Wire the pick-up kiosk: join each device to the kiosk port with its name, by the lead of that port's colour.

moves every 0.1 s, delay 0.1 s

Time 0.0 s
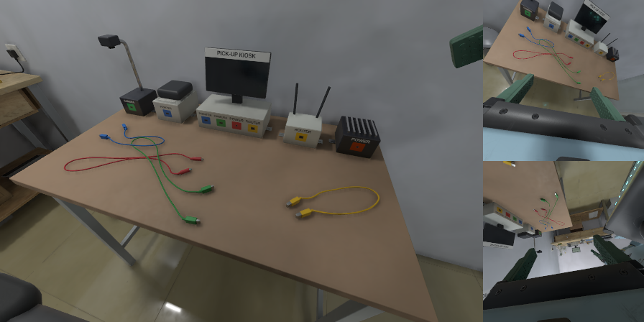C543 R539512280428561534461505408110e629535251 L394514293542565563591473468110e364530202 E514543

hold
R500497500 L500497500
R500491499e495496506 L500491499e502489496
R500483498e492491509 L500484499e502480494
R499477499501500500500e492485507 L499477499501500500500e502475495
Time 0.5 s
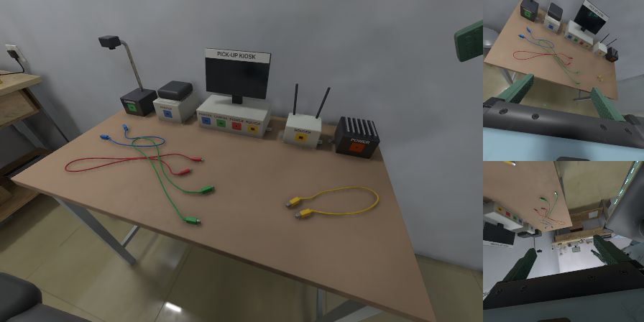C543 R539511280428561534461505408110e628536252 L394513293541565564591473468110e364530202 E514543

R500477500e493483505 L500477499e501476497
R500479500e495483503 L500480500e500478497
R500480500e496482501 L500480500e499478498
R500479500e496482500 L500479500e499477498
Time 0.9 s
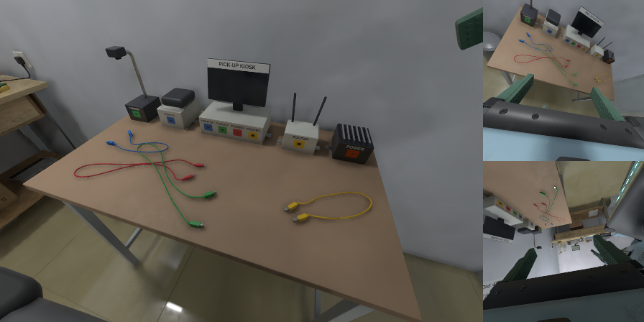C543 R539510282429561534461506408110e625537256 L395512295542565564591473468110e365527202 E514543

R500478500e496481500 L500478500e499476498
R500479501e496481500 L500478500e499475498
R500481501e497483499 L500480501e499476497
R500487501e498487498 L500486502e499478496
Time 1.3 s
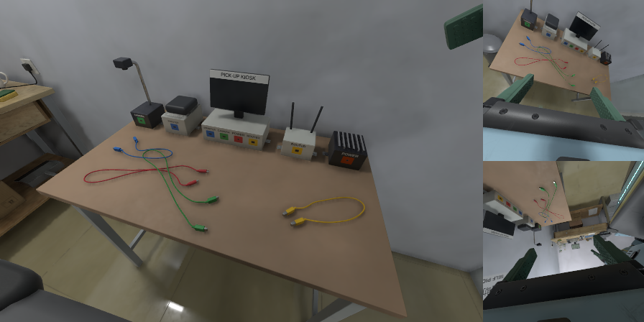C543 R540511285429561534461506408110e624540260 L396513298542565564591473468110e366528205 E514543

R500495501499500500500e498496499 L500495502499500500500e500486497
R500500501
hold
R500498500
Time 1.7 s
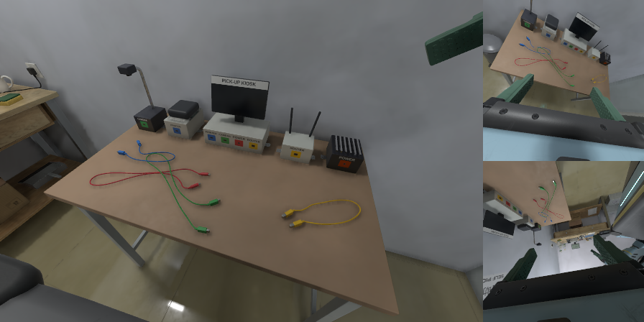C543 R540514287428561534461504408110e624542261 L396516301542565563591473468110e366527205 E514543

hold
hold
B501502500
B503506499
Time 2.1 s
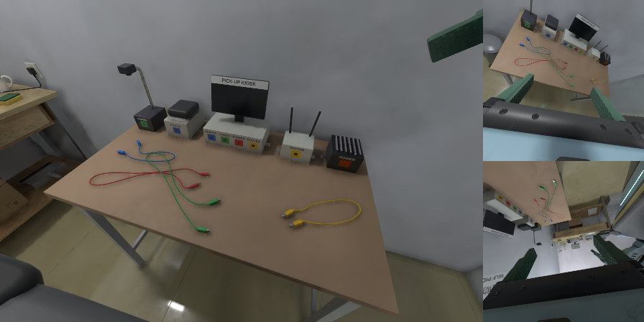C543 R540513287429561534461505408110e624542261 L396515301542565563591473468110e366527205 E514543

B506512498
B508518497
B510522497
B513526496
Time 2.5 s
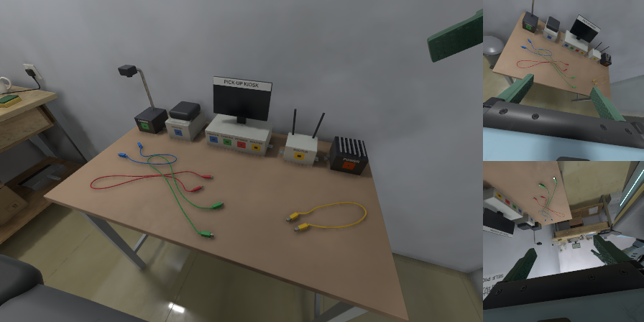C543 R540513287428561534461505408110e625542261 L396515301541565563591473468110e367527204 E514543

B515530496
B515532495
B516534495
B517536495
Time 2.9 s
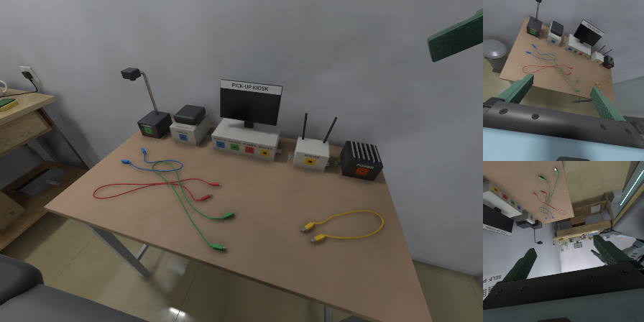C543 R540513287429561534461505408110e625542260 L396515301542565563591473468110e368527204 E514543

L500500500 B517536495
B517535495
B517534495
B515532495
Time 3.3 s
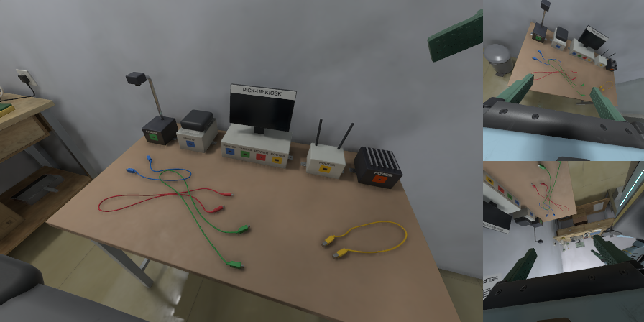C543 R540513287429561534461505408110e624542261 L396515301542565563591473468110e366527205 E514543

B514529495
B512525496
B510521497
B508516498
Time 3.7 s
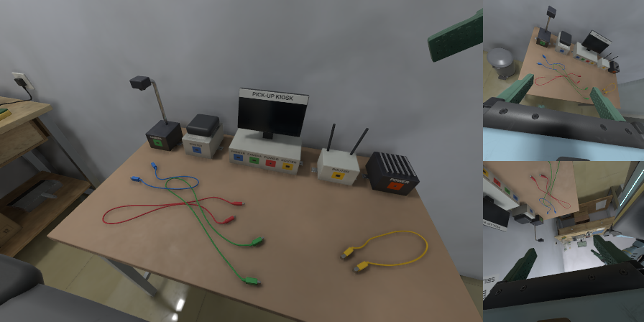C543 R540513287429561534461505408110e625542260 L396516301542565563591473468110e367527204 E514543

B505511499
B503506499
hold
hold
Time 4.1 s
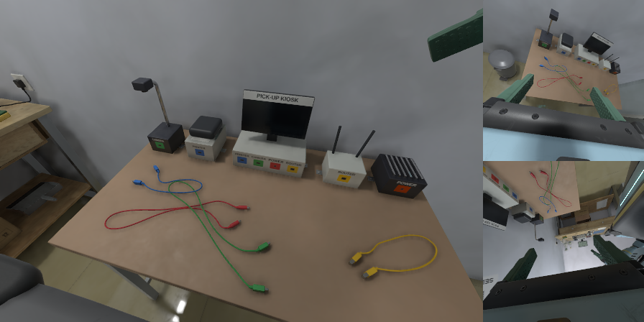C543 R540513287429561534461505408110e624542261 L396515301542565563591473468110e366527205 E514543

hold
hold
hold
E498502
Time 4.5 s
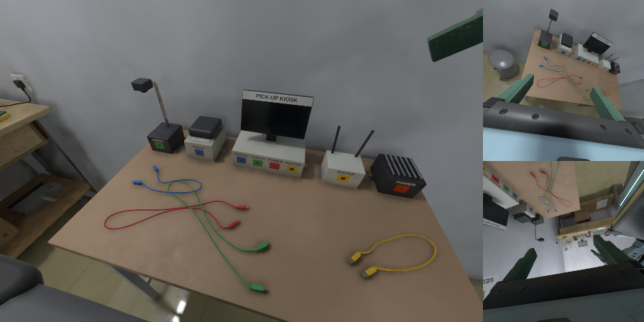C543 R540513287429561534461505408110e624542261 L396515301542565563591473468110e366527205 E514543

E485516
E466537
E453551
E459545
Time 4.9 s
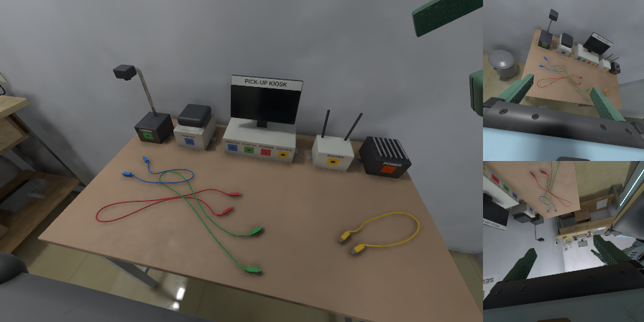C548 R536512291426561528468505405110e621541272 L391514293536565567593473475110e369525195 E510548

hold
hold
hold
hold
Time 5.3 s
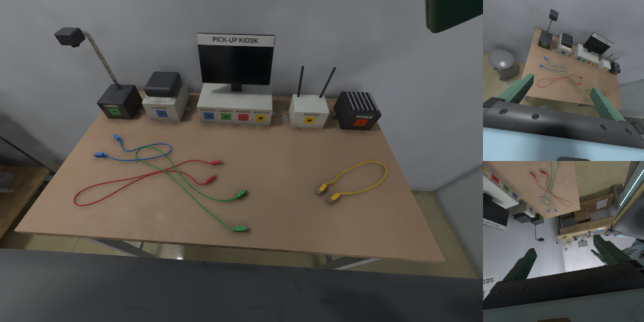C555 R529510295423561519479505402110e616539286 L385512281529565570595473486110e374523182 E503555

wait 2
R500501500 L501500500
R502507501500499498500 L504502502501502498500
R505516502501497496500 L509504504502504497500
R508528503501494493500 L515506508503507494500
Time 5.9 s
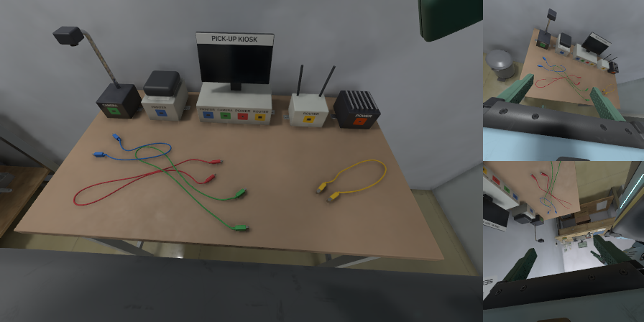C555 R530512296424563519480505402110e617539286 L386513281531564570594471484110e374524182 E503555

R512539505501492491500 L522508510504510492500
R515547506502491489500 L526511512505513490500
R516552506502490488500 L529512513506514488500
R516553506502490487500 L530512513506513488500
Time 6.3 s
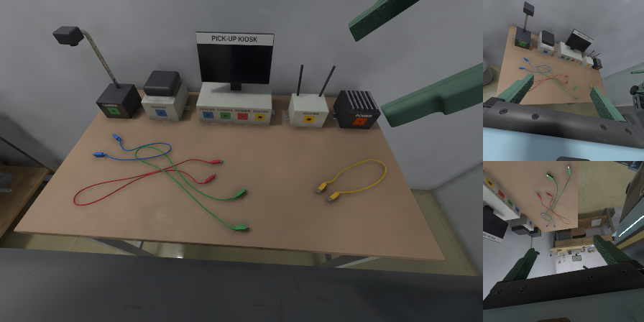C555 R535530297432573511494510401110e620549283 L396517285550554567586461467110e370530185 E503555

R517553507502490487500 L530511513506513488500
R517553506502490487500 L531511512505513487500
R517554507502490486500e516510483 L531512512505513486500
R517552507502490487500e515506483 L531513512504512486500
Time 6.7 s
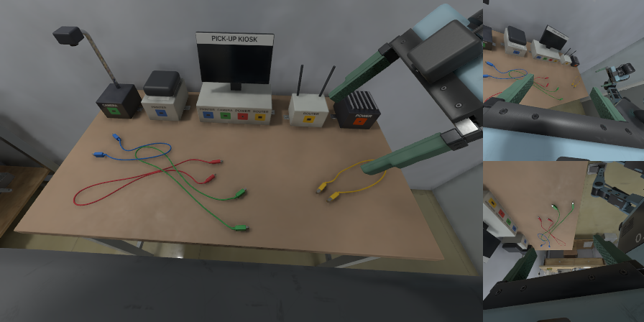C555 R543554300446584504512512401110e623560278 L410522291572537559569449448110e366539191 E503555

R518551507503490487500 L531513512504512486500
R517553507503490487500 L532513512503512486500
R517553508502490487460e505511490 L533514512502511486500
R517552508502490487460e505508491 L535515513501511485500
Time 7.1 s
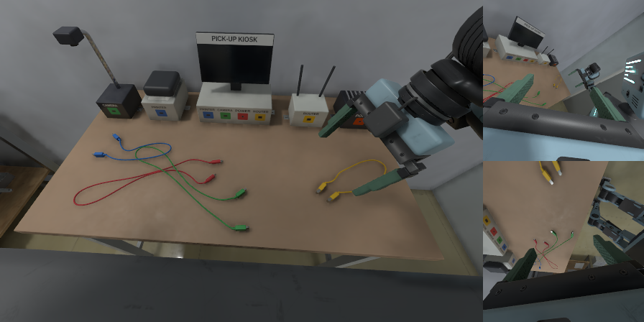C555 R550577303464593500529511405110e628565272 L424527296588517545545440434110e362544199 E503555

R518551507503490487460 L536516513500511485500
R518551507503490487460 L538517514499510485500
R518551508502490487470 L541519515497509485500
R516549508502491488500 L543521515495508486500
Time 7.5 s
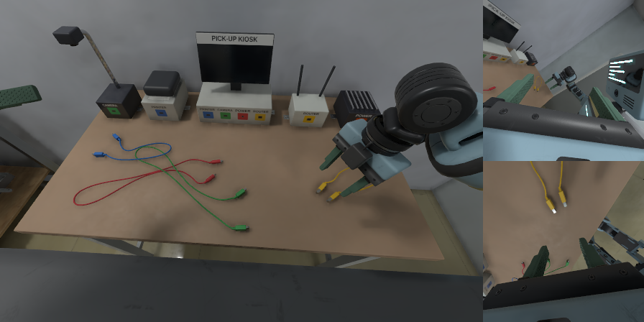C555 R558600306483599498546506411053e629570268 L440534302595496530519432430110e359547212 E503555

R514543508502492489500 L543523515493507488500
R511533506502494492500 L544524515491506491500
R508523504502495494500 L545524516490505494460
R505512502 L545525515489504496460
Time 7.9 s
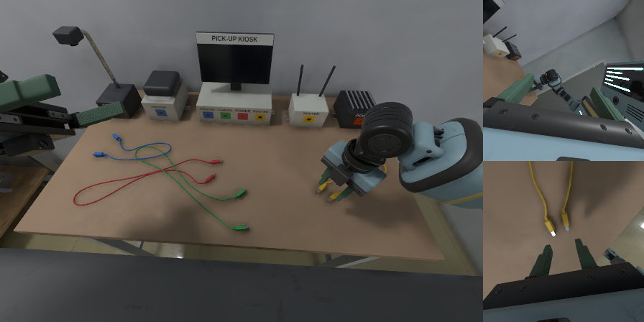C555 R564617309498600499556501417045e628575267 L459544308596483521500422438109e358546234 E503555

R501504501 L545526515489503499460e513496555
L545526514489502502460e517499552
L546526513489501504460e520503549
L546529512488500507473e523506546
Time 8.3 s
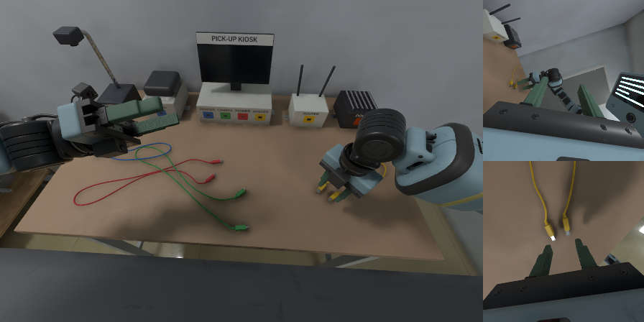C555 R565620309500600500557500418045e628576266 L479556315597486520497412452052e364544259 E503555

L545528511489500509500e524507542
L542526510490500511500
L537524509492499511500
L526517506494499508500
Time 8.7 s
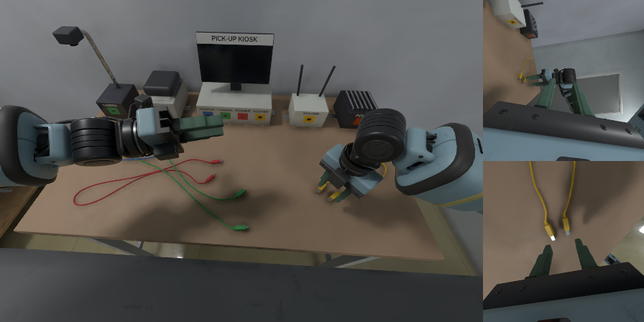C555 R565619309500600500557500418045e628576266 L499568319598503520510406466032e374547278 E503555

L516511504496499505500
L508505502498499503500
hold
hold
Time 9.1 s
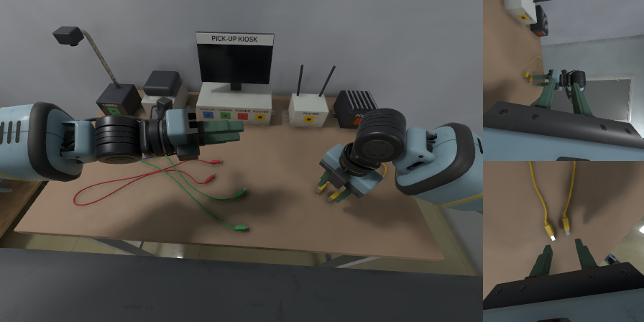C555 R565619309500600500557500418045e628576266 L505572320597511521517406472032e381551284 E503555

hold
R503503500500500500478
R505506499
R507510499
R509513500500501499500
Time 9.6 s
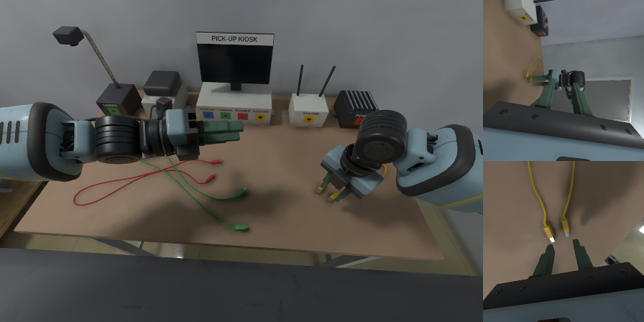C555 R566621309500600500557500418029e628576265 L505572320597511521517406472032e380551284 E503555

R510515500
R507515499
R504514500
R502511500
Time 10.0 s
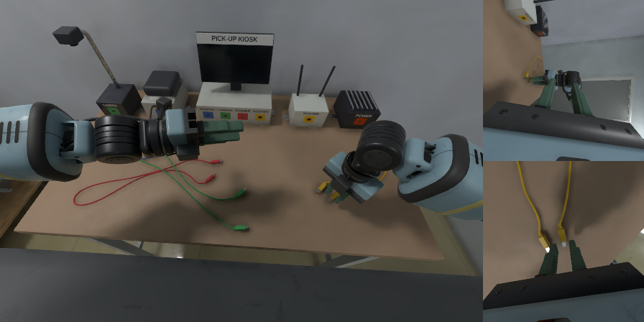C555 R569627309501600500556500417023e630577262 L505572320597511521517406472032e380551284 E503555

R501508500
R500506500
R500504500
hold
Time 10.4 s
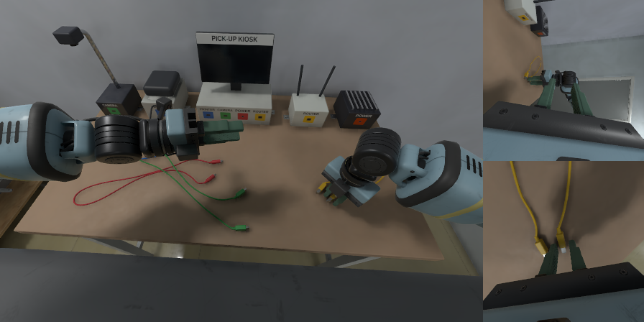C555 R570631309501600500556500417023e630578261 L505572320597511521517406472032e380551284 E503555

hold
R500500500500500500478
hold
hold
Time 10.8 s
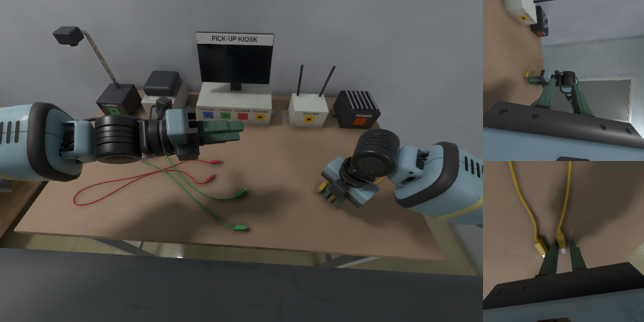C555 R570631309501600500556500417020e630579261 L505572320597511521517406471032e380551284 E503555

hold
hold
hold
R500495500 L503503501500500503500
R500490500500501501500 L508506502500500505500
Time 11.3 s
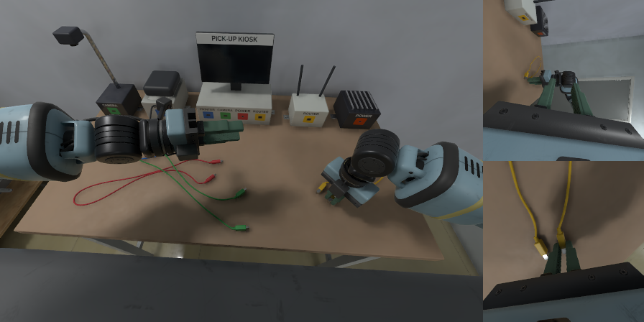C555 R570631309501600500556499417011e630579261 L505572320597512521517406472032e380551284 E503555

R499484502500502502500 L515511503500499509500
R497481503499502504500 L521516504499498513500
R494482506499504507500 L526519505499497515500
R492485509499507510500 L530521505498497517500e533510525
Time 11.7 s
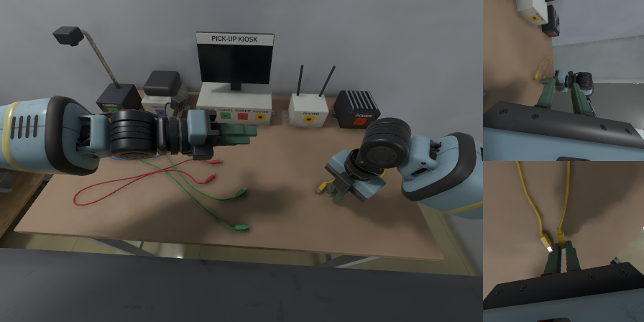C555 R569624310496600499554502416011e631577262 L513578322594527523532410473032e386553289 E503555

R490488510499509512500 L533524505497498518500
R489491512498510514500 L535525505497498518500
R488492513498510515500e503499496 L536526504496498518500
R488492513499511516500 L536526504496499517500
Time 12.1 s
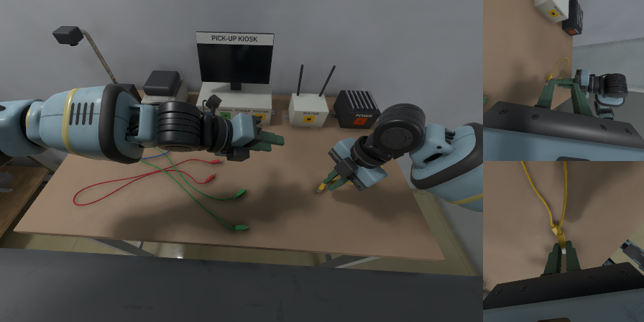C555 R565619315477597499541509409011e631576261 L528588324582551524556420477032e403554301 E503555

R489491513499511515500 L531523503496500515500
R488492513498510515500 L525519501496500512500
R488491513498510515500 L517512501497500508500
R488491513499511515500 L510507500498500505500
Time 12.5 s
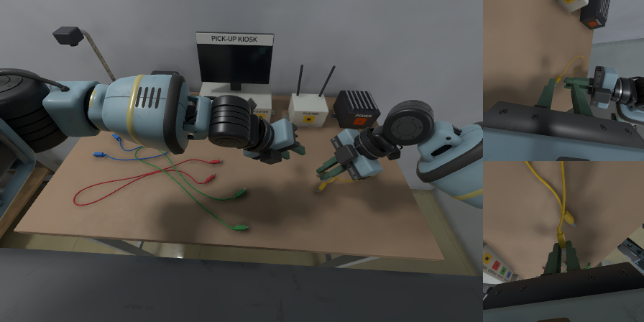C555 R559615321456590503523514404011e631577260 L540598325570568520571432482032e424550309 E503555

R488491514499511515500 L504503500
R489491513498510515500
R489491513498510515500
R490491513498511514500 L500500500
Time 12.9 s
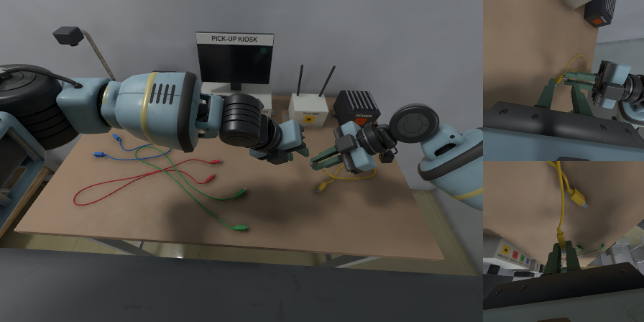C555 R555611326438578510504515401011e631580258 L542599325568571519573434483032e429549309 E503555

R492493511497511512500
R494494508494511510500
R496496505491512508500
R498498503488512505500
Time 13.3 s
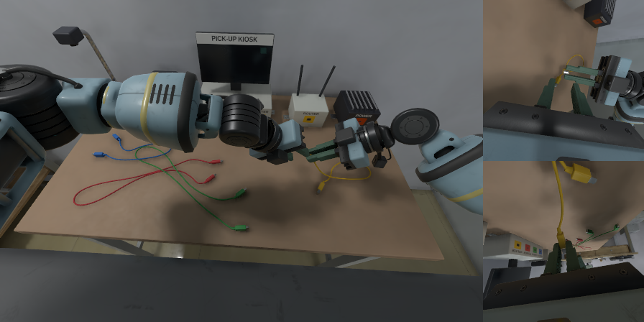C555 R551609331427567516484507401011e630583256 L542599325568571519573434483032e429549309 E503555

R499500501485514504500
R500500500482516504500
R500500500477520505500
R500500500472525506500
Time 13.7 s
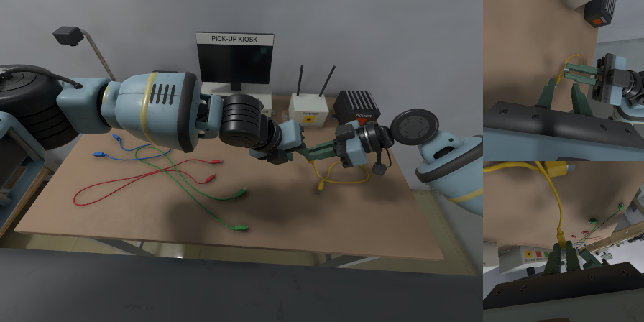C555 R551608331427566517462482409011e630584256 L542599325568571519573434483032e429549309 E503555

R500500500468529507500
R500500500464531508500e503495500
R500500500463532509500
R501500500463533509500
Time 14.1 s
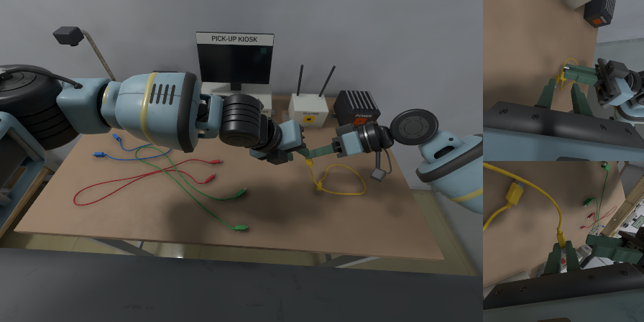C555 R551608331427566517435440453011e631583256 L542599325568571519573434483032e429549309 E503555

R500500499462533508500
R500500500463532508500
R500500500466530508500
R500500500470527507500
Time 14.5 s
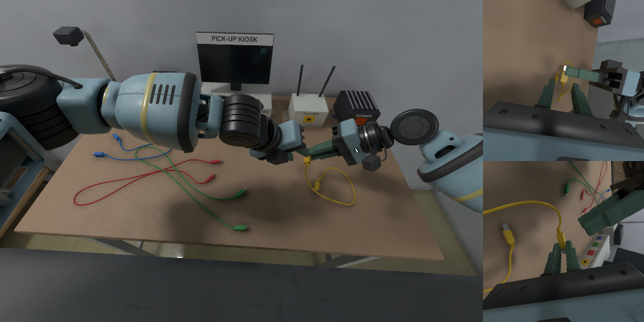C555 R551608331427566517439425525011e631581256 L542599325568571519573434483032e429549309 E503555

R500500500477520505500
R500500500485513503500
R500500500493506502500
R500500500498502501500
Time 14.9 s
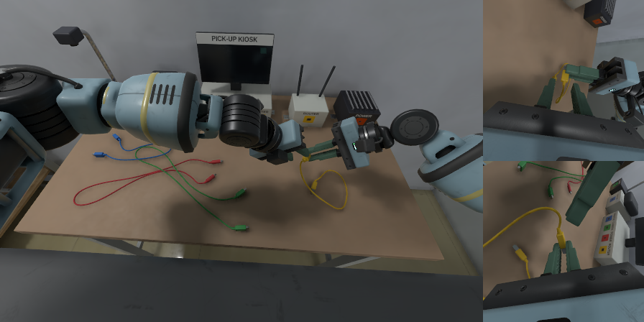C555 R551608331427566517455434560011e631581256 L542599325568571519573434483032e429549309 E503555

hold
hold
hold
hold
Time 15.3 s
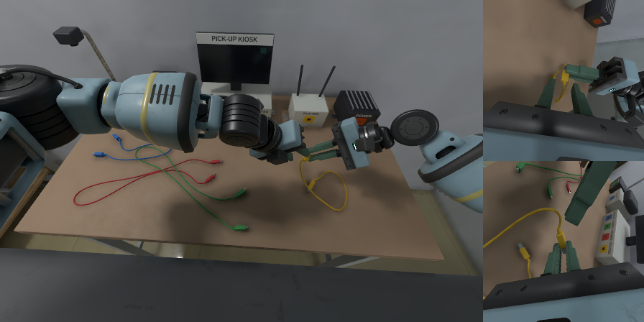C555 R551608331426565518456434561011e631581256 L542599325568571519573434483032e429549309 E503555

hold
hold
hold
hold
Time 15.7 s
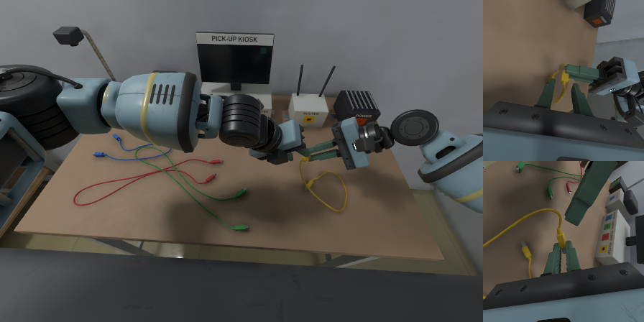C555 R551608331426565518456434561011e631581256 L542599325568571519573434483032e429549309 E503555

hold
hold
hold
hold
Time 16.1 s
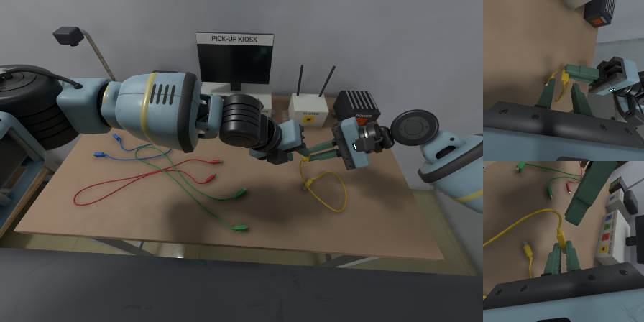C555 R551608331426565518456434561011e631581256 L542599325568571519573434483032e429549309 E503555

hold
L503502500501500501492
L506504501
L509507501501500501500
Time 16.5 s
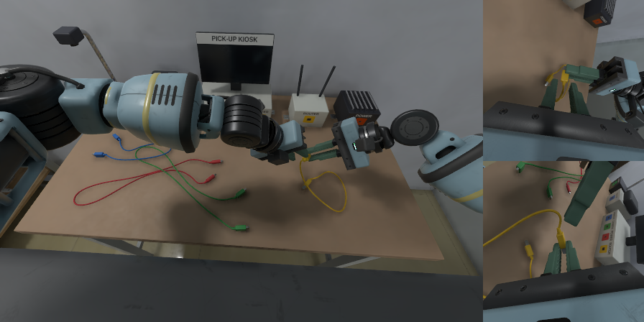C555 R551608331426565518456434561011e632581256 L543600325567571520574435482024e429549310 E503555

L510509502501500501500
L510510502501500501500
L510510502
L507508502
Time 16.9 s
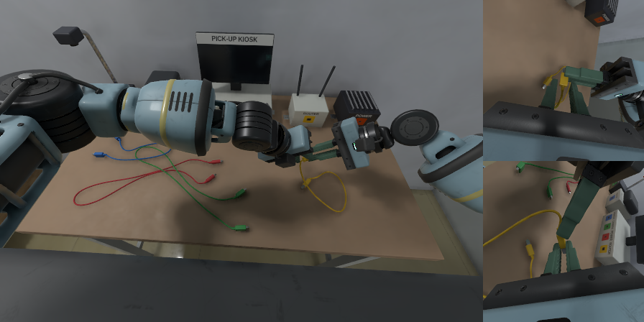C555 R551608331426565518456434561011e631581256 L547603325567572521575436482024e434551310 E503555

L505505502
L503503501
hold
hold
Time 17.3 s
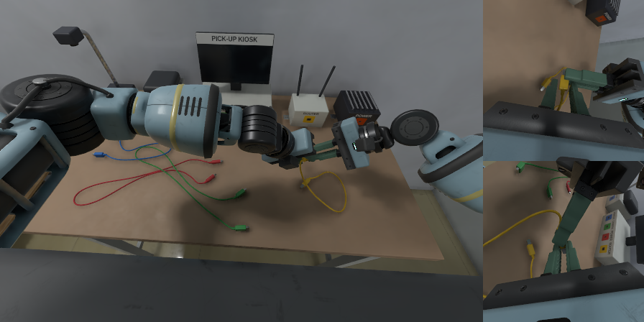C555 R551608331426565518456434561011e631581256 L549606326566572521575436482024e437553310 E503555

L500500500500500500476
hold
hold
hold
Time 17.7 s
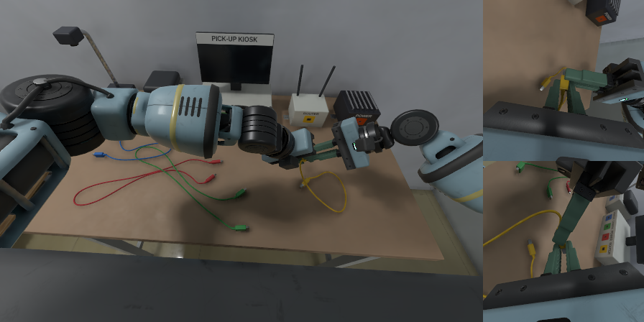C555 R551608331426565518456434561011e631581256 L549606326566572521575436482015e437553310 E503555

hold
hold
R500500500500500500511
hold
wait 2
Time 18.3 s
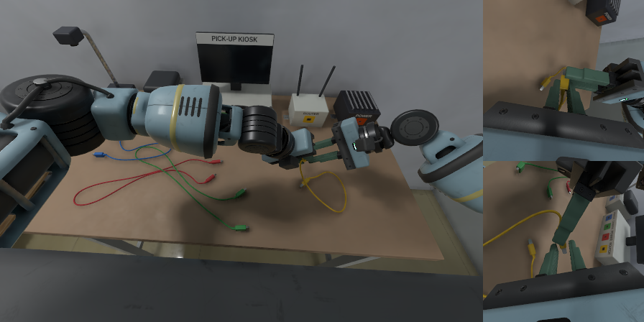C555 R551608331426565518456434561022e631581256 L549606326566572521575436482015e437553310 E503555

R502498500500500500510
R507494499
R511489497 L499500502501499501500
R515487496 L498501504502499502500
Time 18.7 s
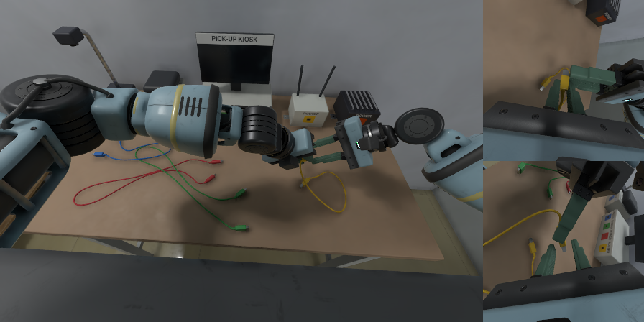C555 R553607331426565518456434561032e632580256 L549606326566572521575436482015e437553310 E503555

R515487497 L495503509504498504500
R511490497e507490496 L490506516506496506500
R506494498 L486508522508495509500
L482510527511494512500
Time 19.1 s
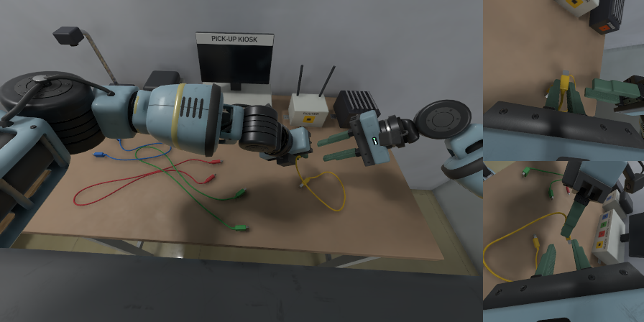C555 R559602330426565518456434561032e636576253 L546608332560575529580443481015e438552310 E503555

L480511531512493513500
L479511532512493513500
L479510531513493513500
L480510531513493513500
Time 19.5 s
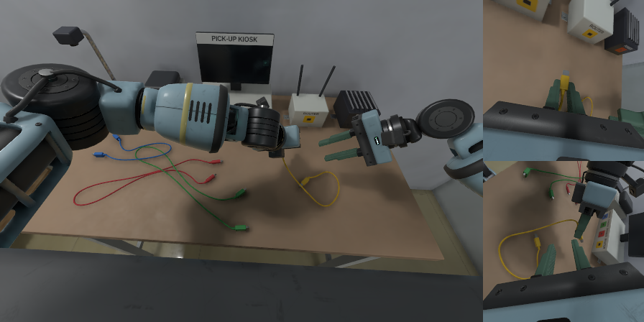C555 R559601329426565518456434561032e636576253 L538612345542577548591463481015e441550310 E503555

L480509531512492513500
L480509531512493513500e516498500
L480509531512493512500
L481509530512493511500
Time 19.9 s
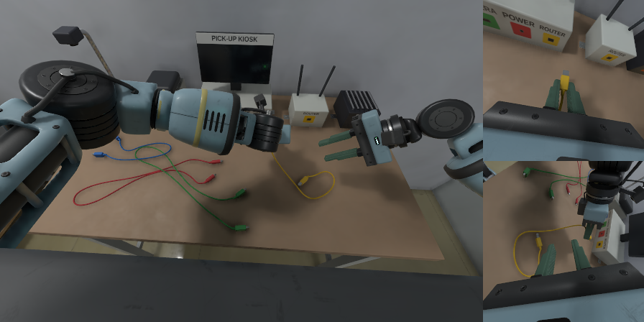C555 R559601329426565518456434561032e636576253 L529616359521573565598485486015e446549310 E503555

L484510527510494510500
L489510524507496508500
L494509520504498505500
L497508513502499502500
